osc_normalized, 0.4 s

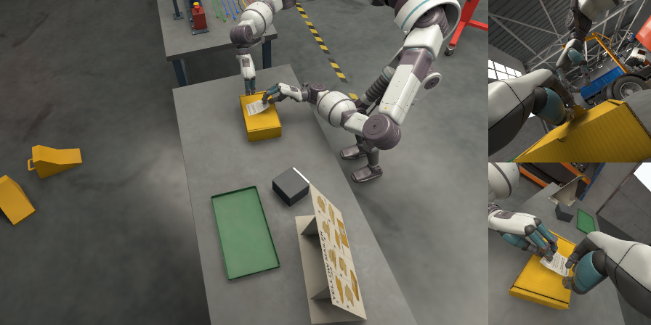R 774 13 964, 0 1 -100, 18 98 1, 22, tips 21 37 153, 29 79 154, 6 80 154. L 711 71 913, 86 -7 -50, -50 4 -86, 0, tips 21 -51 152, 33 -68 154, 9 -67 153. Base. Camera 1013 1292 2149, -7 -58 -81, -97 23 -8

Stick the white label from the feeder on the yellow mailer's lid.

[0.012, 0.295, -0.206, -0.005, 0.002, -0.011, 0.63, 0.000, 0.000, 0.000, 0.000, 0.000, 0.000, 0.000, 0.000, 0.000, -0.013, 0.005, -0.029, 0.000, 0.000, 0.000, 1.00, 0.000, 0.000, 0.000, 0.000, 0.000, 0.000, 0.000, 0.000, 0.000, 0.000, 0.000, 0.000]
